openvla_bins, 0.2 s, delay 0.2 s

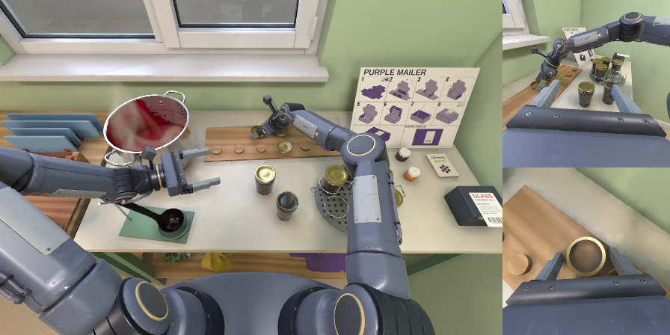R 39 -153 1003, -44 12 89, 69 -59 42, 86. L -114 -4 668, 92 -21 33, 36 76 -54, 96. Base. Head 0 54. Camera 756, 0 -58 -82

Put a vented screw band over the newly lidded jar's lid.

128 129 128 128 128 128 106 128 128 128 128 128 128 223 128 128 128 128 128
